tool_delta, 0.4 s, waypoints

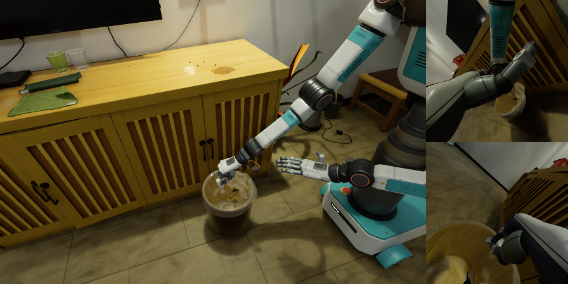R 2 800 667, -19 98 -3, -96 -20 -18, 0, tips 18 45 119, 22 57 122, 5 30 83, -8 25 77, -19 29 76. L 289 671 569, -37 90 21, 77 43 -47, 93, tips 117 -34 41, 26 -137 95, 4 -146 101, -17 -139 95, -39 -121 81. Camera 1120, -4 64 77, 100 6 0

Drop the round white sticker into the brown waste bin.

R500489510503500500500t500505498i500498500m500499500r500500501l503500498 L500500500500500500501t500500500i500500500m500500500r500500500l500500500
